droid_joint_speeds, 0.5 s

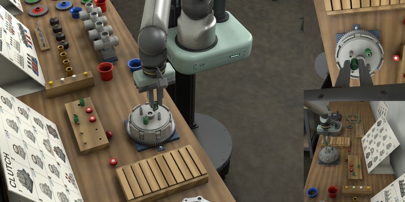R joints 56 20 18 110 -8 51 -33, 392 -301 140, 0 -1 -100, 0 -100 1, 15. Torso joints 484. Base. Camera 1284 -608 1024, -69 23 -68, 36 93 -5

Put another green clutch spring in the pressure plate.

[-0.03, 0.02, 0.00, 0.04, -0.01, -0.06, 0.05, 1.00, 0.000, 0.000, 0.000, 0.000]
